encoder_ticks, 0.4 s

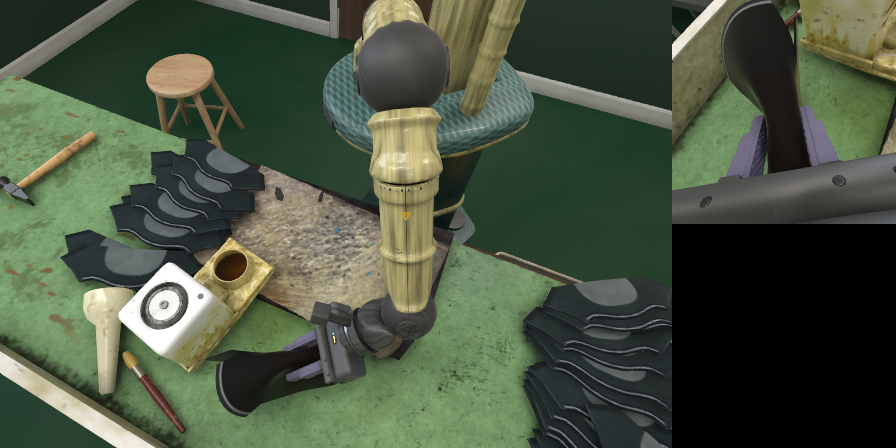R joints -63 61 9 93 -87 58 -33, 417 473 103, 78 -11 -62, -14 -99 0, 33. Torso joints 687. Camera 406 645 758, -19 -52 -84, -94 34 0
1326,2745,2156,3104,1063,2704,1672,33,687

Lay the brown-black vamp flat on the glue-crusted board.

1326,2743,2156,3107,1062,2704,1673,32,687
